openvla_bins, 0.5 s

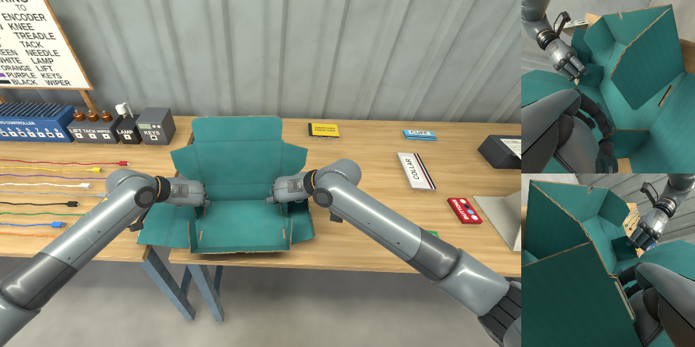R 65 74 721, -7 25 97, -100 1 -7, 14, tips 17 24 108, 26 65 109, 6 44 75, -13 40 67. L -180 80 715, 4 20 98, -100 3 3, 0, tips 17 -36 107, 24 -50 109, 6 -45 63, -14 -43 56. Base. Head 0 46. Camera 627, 0 -70 -72

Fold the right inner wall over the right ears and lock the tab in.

128 128 128 128 128 128 7 128 133 128 127 122 128 128 128 128 128 128 128 128 128 128 128 128 128 0 128 128 128 128 128 128 128 128 128 128 128 128 128 128 128 128 128
